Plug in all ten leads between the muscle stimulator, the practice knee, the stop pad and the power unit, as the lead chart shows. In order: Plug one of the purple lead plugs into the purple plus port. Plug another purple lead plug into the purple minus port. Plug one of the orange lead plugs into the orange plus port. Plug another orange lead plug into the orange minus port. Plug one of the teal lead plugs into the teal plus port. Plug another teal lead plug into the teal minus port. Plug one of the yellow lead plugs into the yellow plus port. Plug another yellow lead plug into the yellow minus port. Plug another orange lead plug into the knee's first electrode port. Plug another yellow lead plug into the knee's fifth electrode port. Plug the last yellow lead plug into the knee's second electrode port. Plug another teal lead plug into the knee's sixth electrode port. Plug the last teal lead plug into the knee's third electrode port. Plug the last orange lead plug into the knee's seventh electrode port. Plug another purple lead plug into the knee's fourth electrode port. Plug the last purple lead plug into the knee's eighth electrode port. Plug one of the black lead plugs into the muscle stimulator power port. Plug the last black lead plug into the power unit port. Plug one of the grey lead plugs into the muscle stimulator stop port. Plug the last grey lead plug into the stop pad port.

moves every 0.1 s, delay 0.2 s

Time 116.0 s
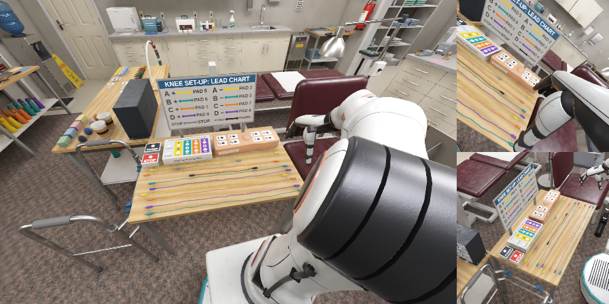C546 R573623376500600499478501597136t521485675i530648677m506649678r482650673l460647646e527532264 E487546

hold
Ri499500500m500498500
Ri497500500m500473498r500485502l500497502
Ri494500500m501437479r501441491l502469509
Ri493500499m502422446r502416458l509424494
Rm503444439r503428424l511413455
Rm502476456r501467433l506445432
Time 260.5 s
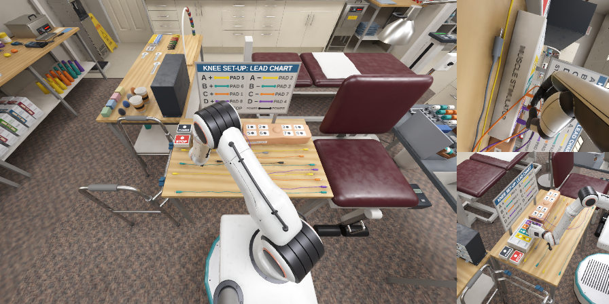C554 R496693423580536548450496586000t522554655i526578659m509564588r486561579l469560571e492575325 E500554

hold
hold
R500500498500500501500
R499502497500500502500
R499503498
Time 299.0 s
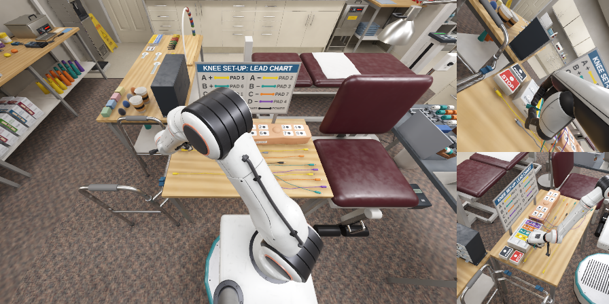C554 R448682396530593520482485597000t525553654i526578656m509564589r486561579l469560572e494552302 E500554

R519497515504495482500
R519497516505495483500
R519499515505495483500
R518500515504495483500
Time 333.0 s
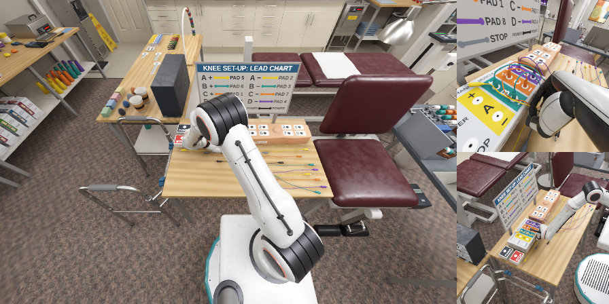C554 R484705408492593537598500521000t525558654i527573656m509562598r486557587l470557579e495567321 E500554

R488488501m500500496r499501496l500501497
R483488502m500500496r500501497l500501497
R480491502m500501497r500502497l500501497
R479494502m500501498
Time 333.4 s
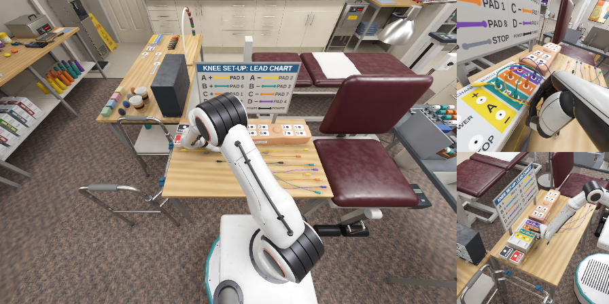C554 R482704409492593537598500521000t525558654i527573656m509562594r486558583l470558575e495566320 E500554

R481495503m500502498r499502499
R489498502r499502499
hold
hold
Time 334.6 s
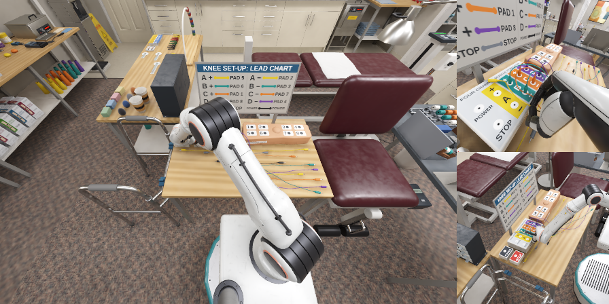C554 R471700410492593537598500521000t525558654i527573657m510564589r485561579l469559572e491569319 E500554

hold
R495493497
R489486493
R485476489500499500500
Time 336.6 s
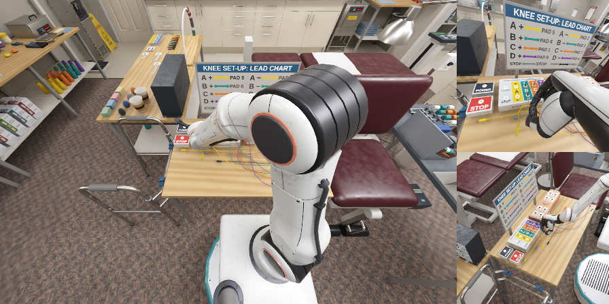C554 R471664387468593519551500586000t525558654i527573657m510564589r485561579l469559572e522533284 E500554

R509496479500484500500
R507499480500487500500
R505501481500491501500
R504503483499495501500
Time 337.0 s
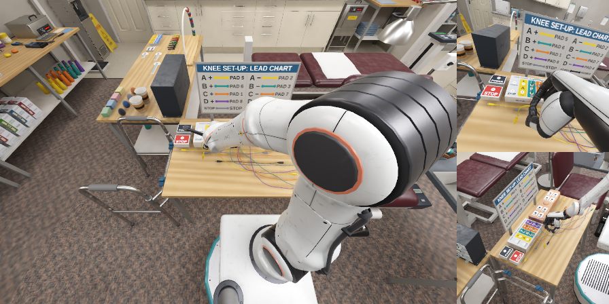C554 R474661377464593511527499596000t525558654i527573657m510564589r485561579l469559572e531530275 E500554

R504502486499497500500
R502501492
hold
hold
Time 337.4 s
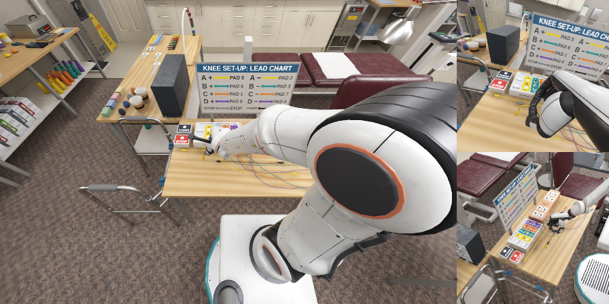C554 R475662370463593507517500598000t525558654i527573657m510564589r485561579l469559572e534529270 E500554

hold
hold
hold
hold
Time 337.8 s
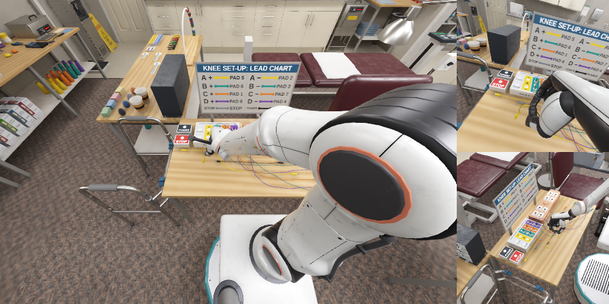C554 R475662369463593506517500599000t525558654i527573657m510564589r485561579l469559572e534529270 E500554

hold
hold
hold
hold
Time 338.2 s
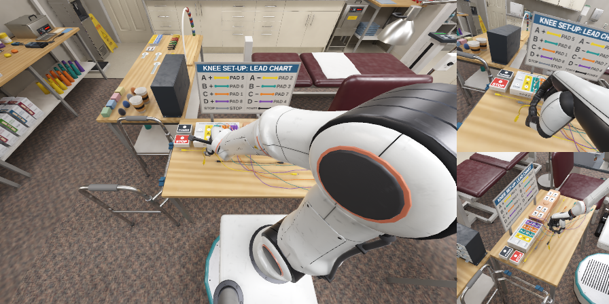C554 R475662369463593506517500599000t525558654i527573657m510564589r485561579l469559572e534529270 E500554

hold
hold
hold
hold
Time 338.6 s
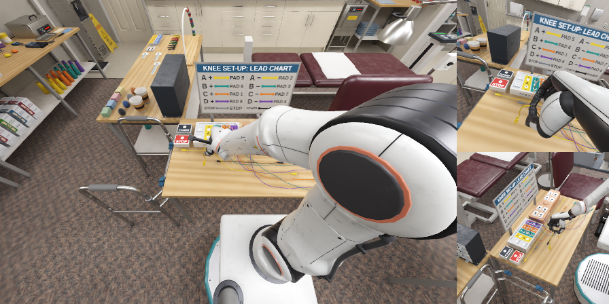C554 R475662369463593506517500599000t525558654i527573657m510564589r485561579l469559572e534529270 E500554

hold
hold
hold
R503500500503499498500
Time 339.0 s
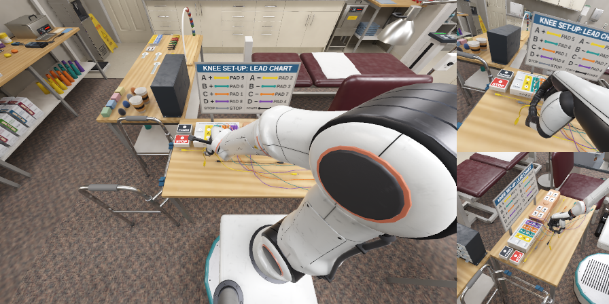C554 R475662369463593506517500599000t525558654i527573657m510564589r485561579l469559572e534529270 E500554

R504500500506496496500
R504501499508494494500
R505501500510493494500
R505503501509493495500
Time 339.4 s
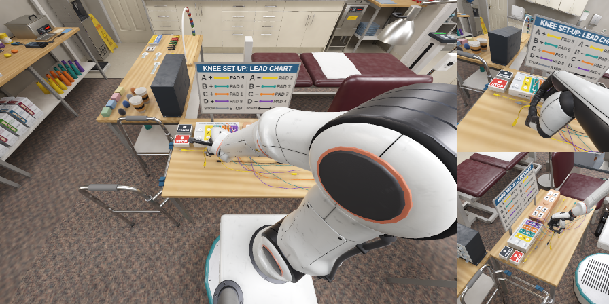C554 R476662369466594509514495599000t525558654i527573657m510564589r485561579l469559572e534529270 E500554

R503502501505496498500
hold
hold
R501499500500500500500
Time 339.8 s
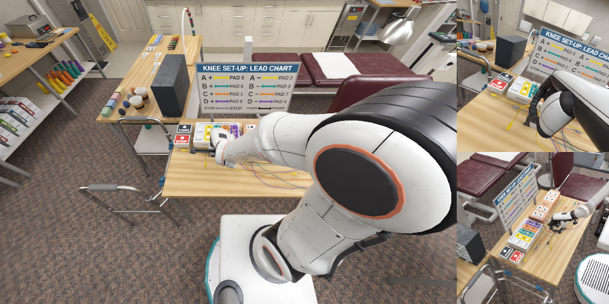C554 R478663370472594517504483598000t525558654i527573657m510564589r485561579l469559572e533529271 E500554

hold
hold
hold
hold
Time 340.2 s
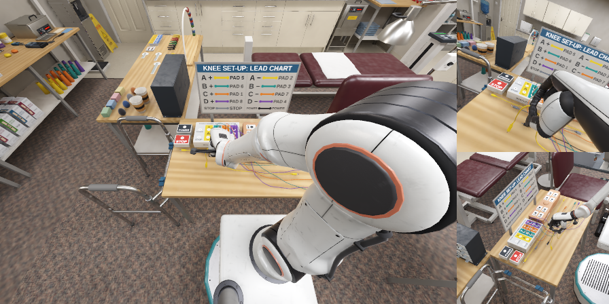C554 R478663370472594518504483598000t525558654i527573657m510564589r485561579l469559572e533529271 E500554

hold
hold
hold
hold
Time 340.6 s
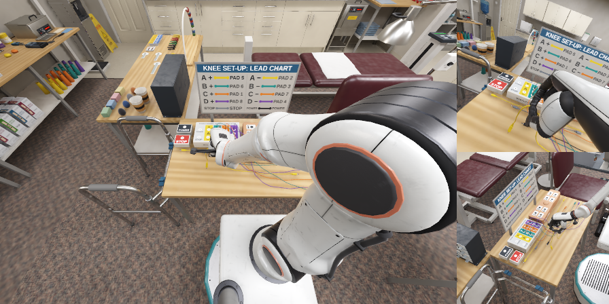C554 R478663370472594517504483598000t525558654i527573657m510564589r485561579l469559572e533529271 E500554

hold
R499505506501499499500
R497511513502497499500
R497515514504495499500
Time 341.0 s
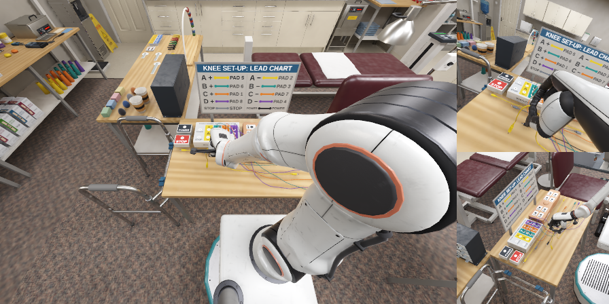C554 R478663370472594517504483598000t525558654i527573657m510564589r485561579l469559572e533529271 E500554

R498517512505494500500
R499519509504493502500
R501521506503492504500
R503522504501492506500
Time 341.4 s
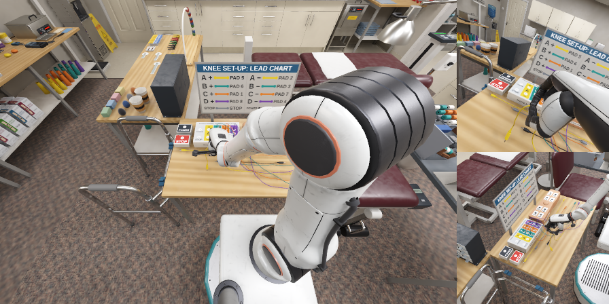C554 R477668375472594520498479598000t525558654i527573657m510564589r485561579l469559572e528531281 E500554

R504523502499492508500
R506524500497493510500
R508524499495493511500
R511524497493494512500
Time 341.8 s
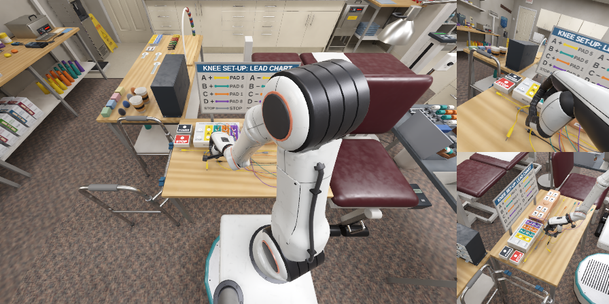C554 R476679378463591517487477596000t525558654i527573657m510564589r485561579l469559572e525536296 E500554

R513525496492495512500
R518528494492499508500
R522529493493503503500
R526527492493506500500
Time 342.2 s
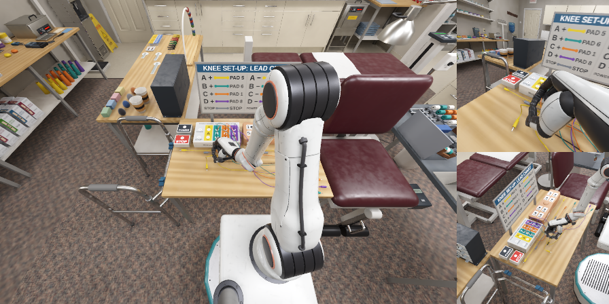C554 R479690376447585504481483597000t525558654i527573657m510564589r485561579l469559572e529545312 E500554

R528525494494507499500
R531523496494508499500
R532520497495508499500
R528514498496507499500
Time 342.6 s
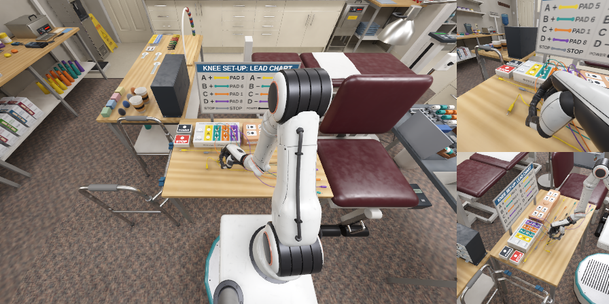C554 R490702374445583499488493599000t525558654i527573657m510564589r485561579l469559572e534552322 E500554

R521509499497506499500
R512504499
hold
hold
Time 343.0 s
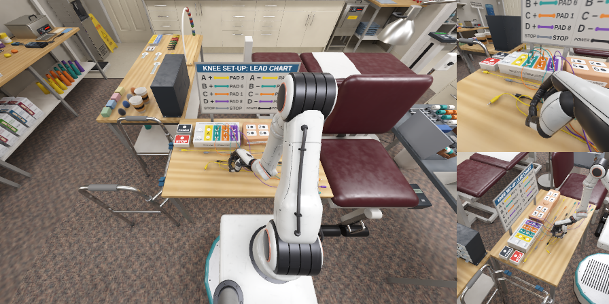C554 R501709373445583500499500600000t525558654i527573657m510564589r485561579l469559572e541556326 E500554

hold
hold
hold
hold
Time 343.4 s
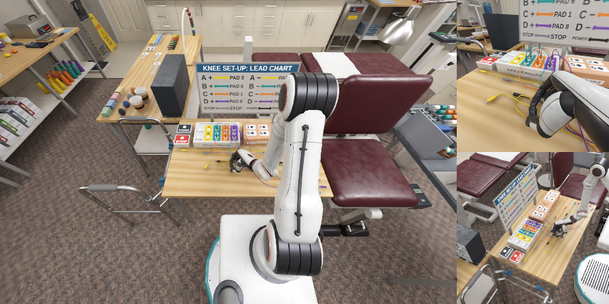C554 R502709373445584500500500600000t525558654i527573657m510564589r485561579l469559572e541556326 E500554

hold
hold
hold
hold
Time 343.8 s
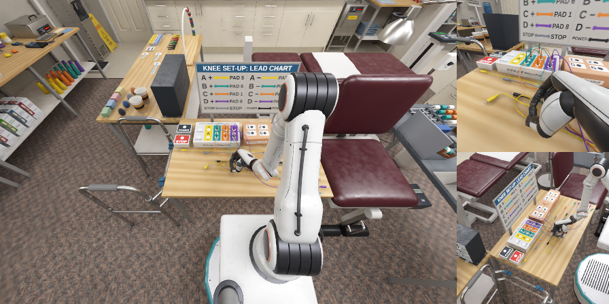C554 R502709373446584500500500600000t525558654i527573657m510564589r485561579l469559572e541556326 E500554

hold
hold
Rt502518490i504482488
Rt500507501i501494499m500498504r500499502l501499502
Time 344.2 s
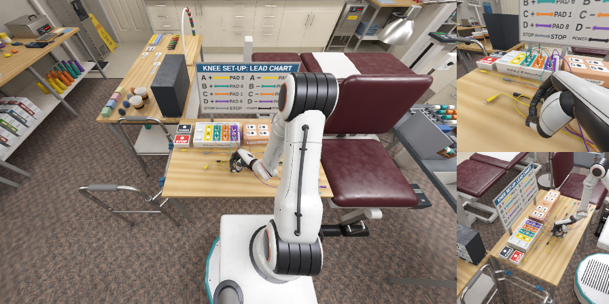C554 R502709373446584500500500600000t525558654i527573657m510564589r485561579l469559572e541556326 E500554

Rt496485513i498515508m500495508r500497509l501498504
R500498500t497467517i495535515m499500510r500498509l501497511
Rt495465513i495538513m499500508r500498507l501498506
Rt499477506i497524507m499501509r500500503
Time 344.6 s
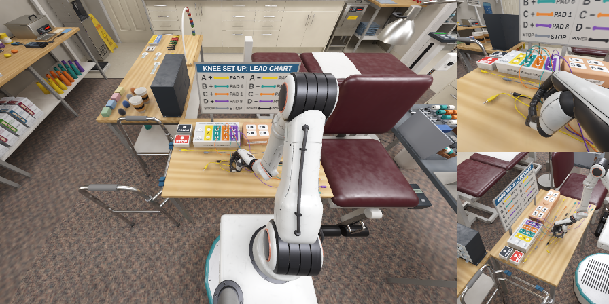C554 R502709373446584500500500600000t524557658i526575660m510562593r486559582l469558574e541556326 E500554

Rt497493501i499506501r500500503l500500503
Rt498499500r500500503l500500502
Rt497499500r500500503l500500502
Rt500502499r500499502l501500502
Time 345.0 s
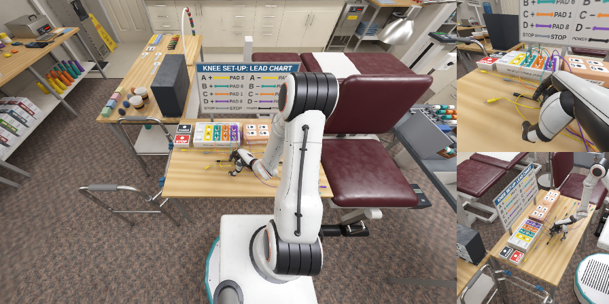C554 R502709373446584500500500600042t521523672i521611673m508561604r486558590l470556581e541555326 E500554

R501499499t502500500r500499502
R501498499t503500500l501499501
hold
R500498499
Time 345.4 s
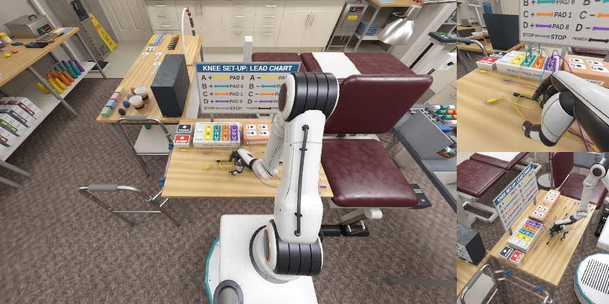C554 R502709373446584500500500600040t519524671i521610672m508562605r486557593l470556584e541555325 E500554

hold
R500498499
hold
R500498499
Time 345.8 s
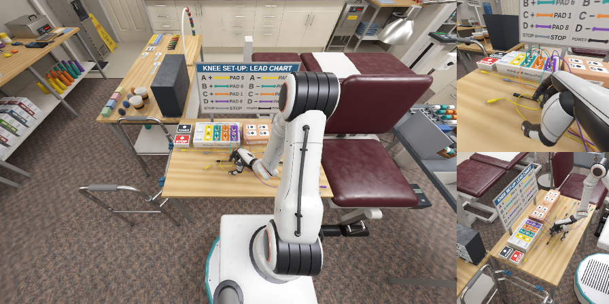C554 R502708373446584500500500600041t521523672i521610672m508562605r486557594l470555584e541555325 E500554

hold
R501498499
R501496499
R500490499
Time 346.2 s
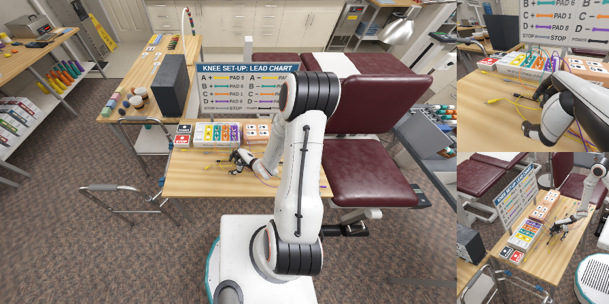C554 R502708373446584500500500600041t521523672i521610672m508562605r486557594l470555584e541554325 E500554

R500483499
R500479499
R501478500
R500478499
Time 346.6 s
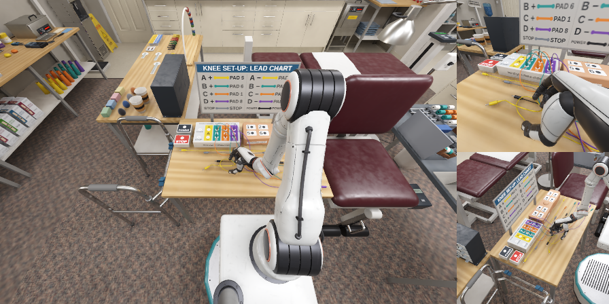C554 R502704373446584500500500600041t521523672i521610672m508562605r486557594l470555584e541551321 E500554

R500478499
R500481499
R501485500
R500492500
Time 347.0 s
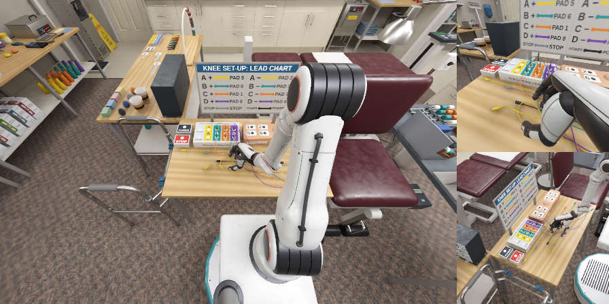C554 R502694373446584500500500600041t521523672i521610672m508562605r486557594l470555584e540544312 E500554

R500497499
R500499499
hold
R500498501500501500500t500501497i500497494
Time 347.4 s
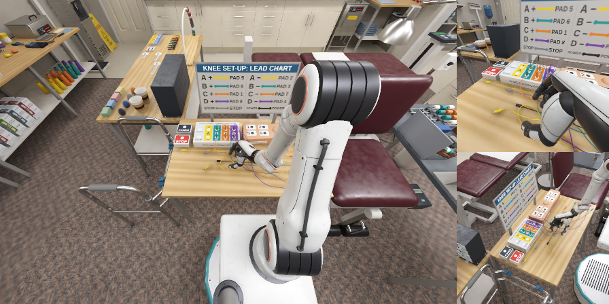C554 R502691373446584500500500600041t521523672i521610672m508562605r486557594l470555584e540541308 E500554

R497493504500504500500t501506489i502491484
R494489507500507500500t502512483i502489485
R492492509500510499500t502511487i502490491
R491496510499513499500t502509493i502490498
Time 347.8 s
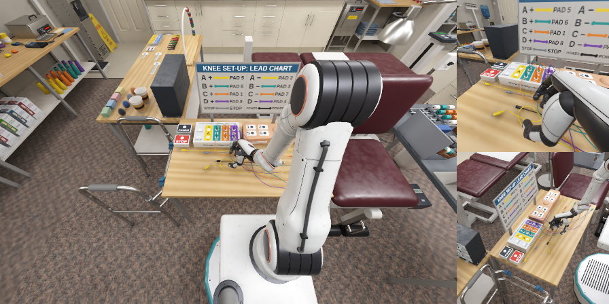C554 R501689374446584502504500600033t522528665i523602661m508562605r486557594l470555584e539540306 E500554

R491498509499514499500t501506498i501489500
R492499508499514499500t501505499i501495500
R493500508499513499500i500496500
R493500508499512499500t500502500
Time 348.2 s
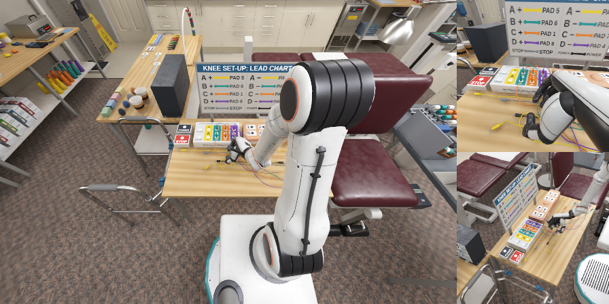C554 R498687379448585511523502597015t524539654i525590657m508561605r486557594l470555584e534539303 E500554

R493500507500512498500t500502501
R494500506500512498500t500503500
R494500506499512499500t500499500
R494500507499512499500t500503498i501495498m500500499r500500499l500501499
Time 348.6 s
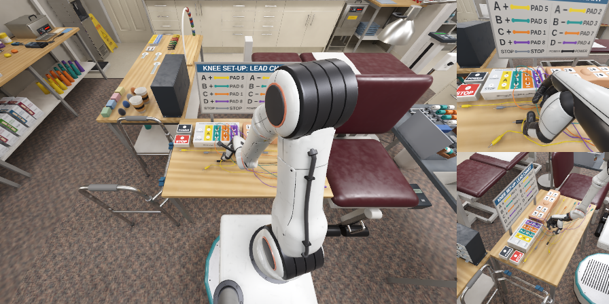C554 R495687383452586519541502591011t524542655i525589657m509561605r486557594l470555584e528538301 E500554

R494500507499511499500t500502500i500499500m500501501r500501500l500501500
R494500506499511499500t500503499i500497498m500501500
R494500507500511499500t501506499i501495498m500501497r500501496l501500497
R494501506500511498500t500501500i500501500m500500501r500500501l501499500
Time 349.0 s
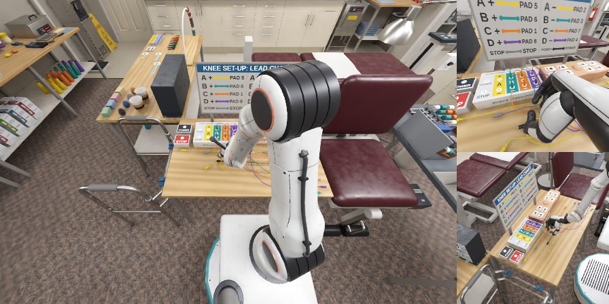C554 R492688387457587525556504583008t524545654i525587656m509562604r486557593l470556584e522539301 E500554

R493501507499511498500t500499501i500502501r500499501
R493500507499511499500l500500502
R494501507499512499500
R494501508499513499500
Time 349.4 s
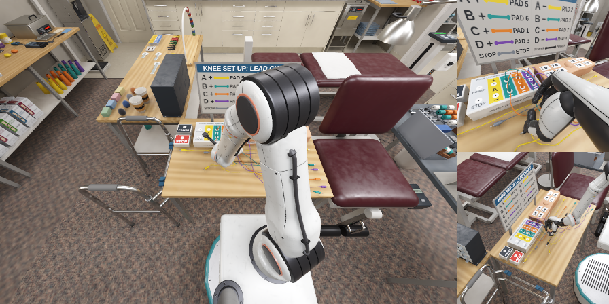C554 R490688391463588531569503572007t525546654i525587656m509562605r486557593l470555584e517541302 E500554

R492501509499513499500
R492502509499514499500
R492502510499515499500
R491503510498516499500
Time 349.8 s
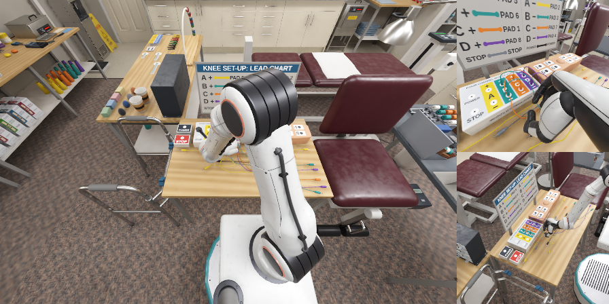C554 R487689394470588536581503559008t525545655i525588656m509562606r486557594l470556584e511544304 E500554

R490504511498518498500
R491505511499518498500
R491507511499518499500
R492509511498518499500
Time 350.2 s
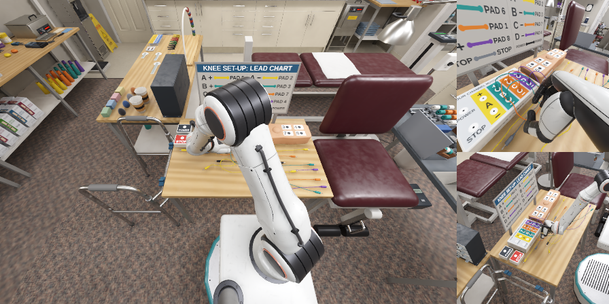C554 R483691400483590541594502534008t525545655i525588656m509562606r486557594l470556584e503550308 E500554

R492512512498518498500
R493516511499516499500
R495521510499510500500
R498522509500504500500
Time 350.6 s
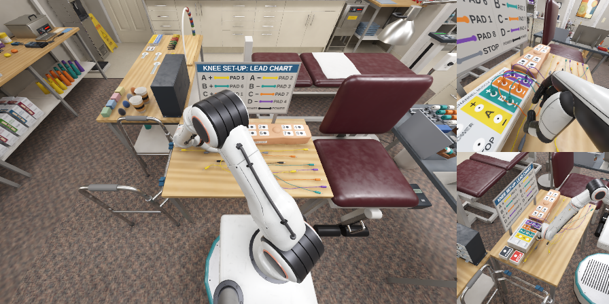C554 R480696405497591541600500507008t525545655i525588656m509562606r486557594l470556584e495561315 E500554

R500519507
R501512504
R501505502
hold
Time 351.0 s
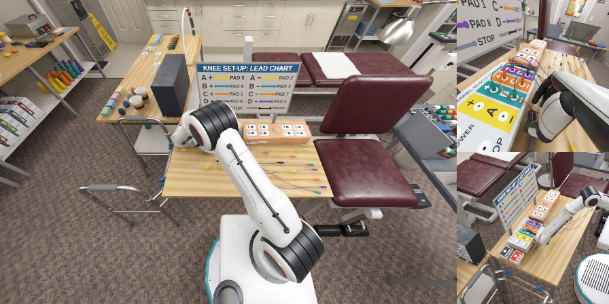C554 R479704408500591541600500500008t525545655i525588656m509562606r486557594l470556584e490572321 E500554

R501498499500500500500
hold
R501499499
Rt500505500i500497500
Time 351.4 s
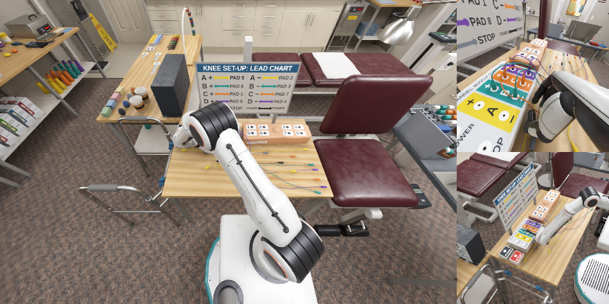C554 R479706409500591541600500500008t525545655i525588656m509562606r486557594l470556584e490574322 E500554

Rt500506500i500495500
Rt500506500
Ri500495500
Rt500502500i501495500
Rt500502500i501495500
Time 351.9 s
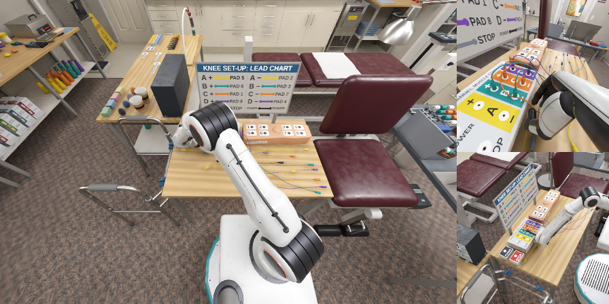C554 R479706409500591541600500500001t525551655i525584657m509562605r486557594l470556584e490574322 E500554

Rt500503500i501495500
Rt500503500i500495500
Rt500504500i500495500
Rt500504500i500495500
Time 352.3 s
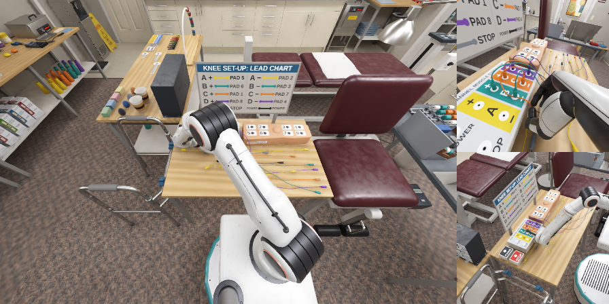C554 R479706409500591541600500500000t525553655i527579657m509562605r486557594l470556584e490574322 E500554

Rt500505500i501495499
Rt500505499i501494498
Rt500502499i500498499
Rt501509494i502490494m500500498r500501498l500500498
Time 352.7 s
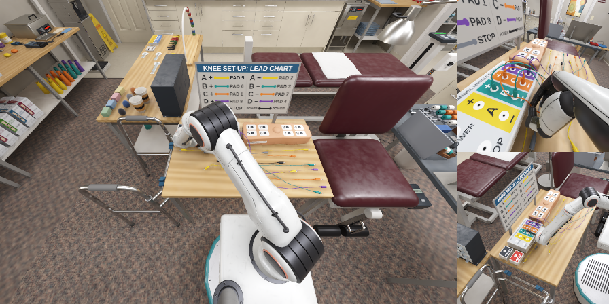C554 R479706409500591541600500500000t525556656i527575658m509561605r486557594l470556584e490574322 E500554

Rt502517490i503484489m500499495r500500496l501500496
Rt503521487i504480486r500500496l501501496
Rt502521488i503480487m500500495r500500496l501501496
Rm500500495r500500496l501501496
